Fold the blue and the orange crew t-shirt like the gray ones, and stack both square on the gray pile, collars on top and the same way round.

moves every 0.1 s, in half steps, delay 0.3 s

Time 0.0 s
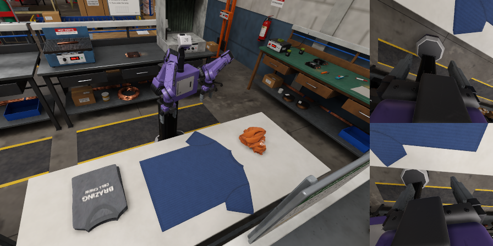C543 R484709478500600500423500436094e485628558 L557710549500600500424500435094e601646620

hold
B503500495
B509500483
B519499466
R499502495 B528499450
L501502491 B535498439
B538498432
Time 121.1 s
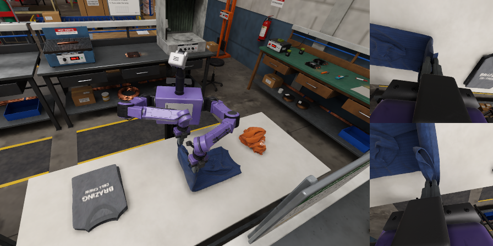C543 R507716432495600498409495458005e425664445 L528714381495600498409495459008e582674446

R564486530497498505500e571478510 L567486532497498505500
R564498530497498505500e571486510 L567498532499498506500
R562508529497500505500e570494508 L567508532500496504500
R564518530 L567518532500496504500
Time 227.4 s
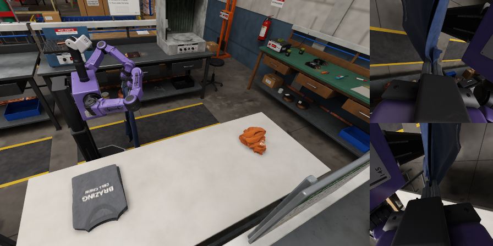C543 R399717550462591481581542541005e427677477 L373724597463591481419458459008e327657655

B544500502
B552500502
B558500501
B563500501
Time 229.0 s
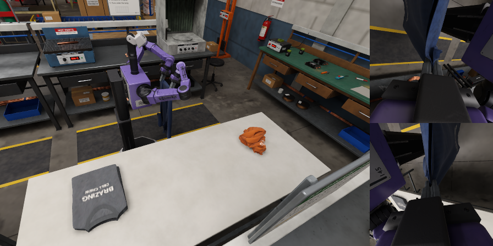C543 R485717592462590481581543541005e510677518 L459724639462591481419458459008e409657696

B529500500
B520500500
B511500500
B503500498
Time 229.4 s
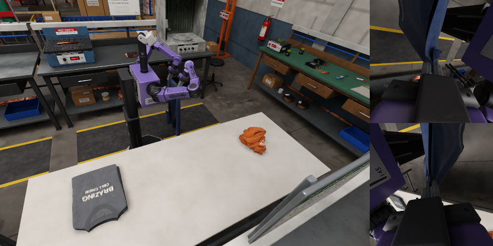C543 R501717600462590480581543541005e527677526 L475724647462591481419458459008e427657704

B500500493
B500500486
B501500478
B501500471
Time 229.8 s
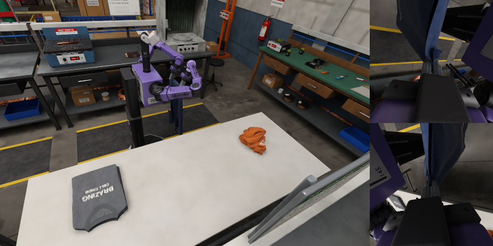C543 R505717602462590481581543541005e533677529 L479724649462591481419458459008e432657707

B502500465
R499498497 B502500459
L499498497 B502500453
R499500497 B502500447
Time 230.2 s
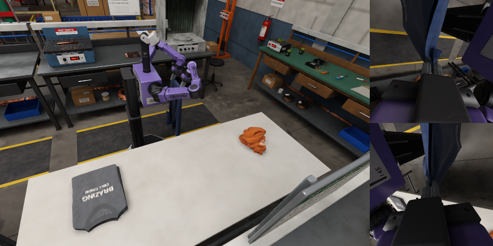C543 R506717596461590483583543536005e529677523 L483724645461591483417458465008e438657706

B502500441
B503500436
R499500497500502500500 B503500432
B503500428
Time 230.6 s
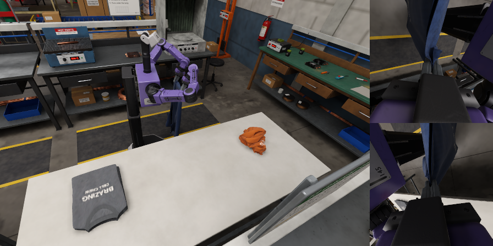C543 R507717584459590489587543524005e521677509 L491724636459591489412458477008e455657703

B503500423
B504500420
B504500417
L501500498 B503500415
